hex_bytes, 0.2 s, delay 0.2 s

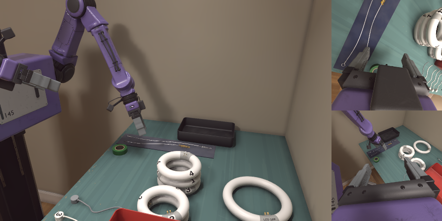R -329 207 669, 67 53 52, 69 -18 -70, 94. L -97 474 915, 35 90 -25, 7 -29 -95, 94. Base. Camera 573, 0 39 92, 100 0 0

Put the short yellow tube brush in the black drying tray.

80080080080080080000077D7717FD86D7998E0000800800800
